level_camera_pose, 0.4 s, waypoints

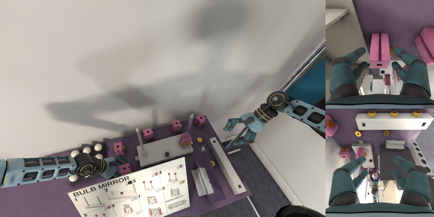R 315 567 288, -48 86 -16, 30 -1 -95, 57, tips 18 -37 131, 19 37 131, -19 36 131, -19 -36 131. L -197 741 189, 48 87 14, -28 0 96, 59, tips 19 38 131, 19 -38 131, -19 -38 131, -19 38 131. Base. Head -2 52. Camera 1546, 0 79 62, 100 0 0
R579642322452586484530499405057t500500500i500500500m500500500r500500500 L451685297548587514472500596059t500500500i500500500m500500500r500500500 B500500500 E500500

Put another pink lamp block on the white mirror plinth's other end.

L451685297547587514472500596048t500494500i500505500m500505500r500495500 E501500
